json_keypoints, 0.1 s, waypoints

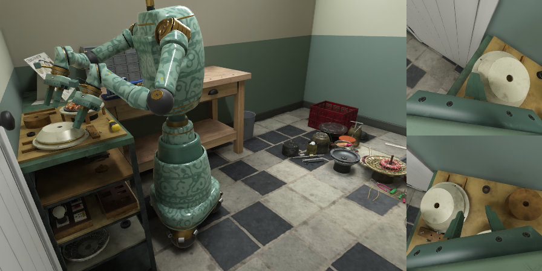R 568 36 952, 47 24 -85, 50 -86 3, 49. L 494 243 907, 57 23 -79, 41 -91 3, 0. Base. Camera 487 1223 1237, -42 -80 -42, -87 49 -5
{"right": {"points": [511.1, 7.1, 1053.3, 550.4, 66.1, 950.5, 584.9, 6.7, 952.6]}, "left": {"points": [425.4, 215.1, 1002.0, 498.2, 233.4, 907.8, 490.0, 251.7, 907.1]}, "base": [0.0, 0.0, 0.000]}

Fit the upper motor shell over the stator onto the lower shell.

{"right": {"points": [536.2, 26.6, 1026.4, 578.2, 87.7, 926.0, 613.1, 28.5, 928.1]}, "left": {"points": [432.0, 218.3, 987.7, 503.7, 243.1, 894.2, 493.7, 260.8, 893.5]}, "base": [0.0, -0.2, 0.000]}
